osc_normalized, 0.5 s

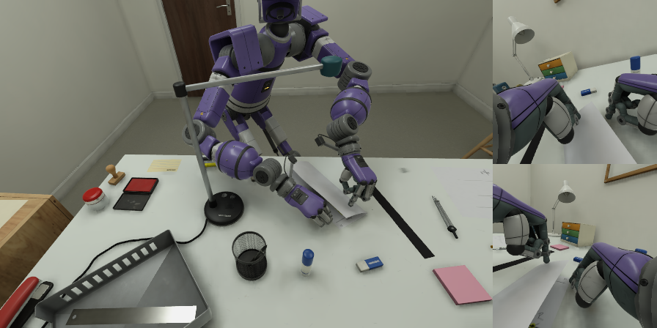R 623 -290 24, 45 42 -79, 89 -22 39, 0, tips 22 44 80, 17 48 125, 6 43 74, -10 41 66. L 644 -220 55, 19 -34 -92, -94 19 -27, 0, tips 21 -44 80, 17 -48 125, 6 -44 74, -10 -40 66. Camera 817 -687 602, -62 42 -66, 61 78 -8

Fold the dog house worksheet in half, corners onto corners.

[0.049, 0.078, -0.037, -0.048, -0.096, 0.028, 1.00, 0.000, 0.000, 0.000, 0.000, 0.000, 0.000, 0.000, 0.000, 0.000, 0.000, 0.000, 0.000, 0.000, -0.001, 0.000, 0.000, 0.000, 0.000, 1.00, 0.000, 0.000, 0.000, 0.000, 0.000, 0.000, 0.000, 0.000, 0.000, 0.000, 0.000, 0.000]
